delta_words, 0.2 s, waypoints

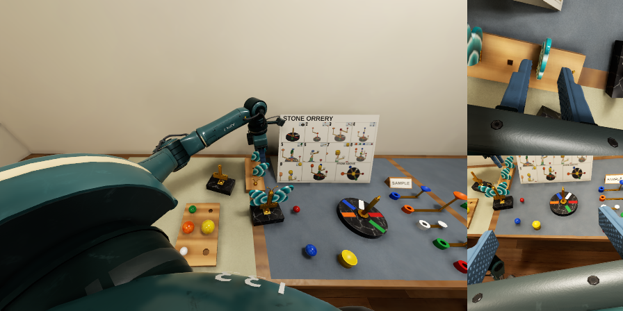R 472 42 -124, -14 51 85, 98 -6 20, 110. L 118 404 494, 23 97 -1, -3 0 -100, 30. Base. Head 39 39. Camera 545, 0 63 78, 100 0 0

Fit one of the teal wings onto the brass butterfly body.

R right 0 L down 16 tipaway 0
